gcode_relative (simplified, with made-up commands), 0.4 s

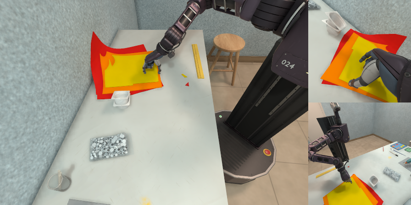R 348 -466 46, 11 8 -99, 75 -66 3, 40, tips 13 3 104, 13 75 105, 5 37 63, -8 34 56, -18 33 50. Camera 677 17 564, -33 -50 -80, -78 62 -6

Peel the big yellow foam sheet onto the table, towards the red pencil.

G91 G1 X-0.4 Y0.1 Z-10.0 A0.1 B0.5 C0.0 S40.1
